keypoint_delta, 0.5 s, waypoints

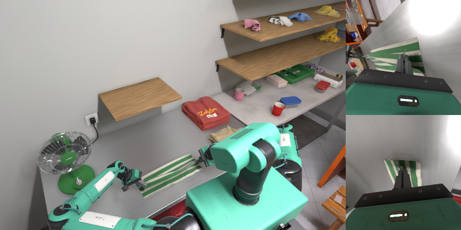R 174 1067 907, -36 86 36, 41 49 -77, 2. L -157 1069 733, 64 77 7, -77 64 1, 2. Base. Camera 1974, 0 61 79, 100 -1 0

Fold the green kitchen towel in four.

R510525477500495507495492515 L507523492506496483498502478 B500500500
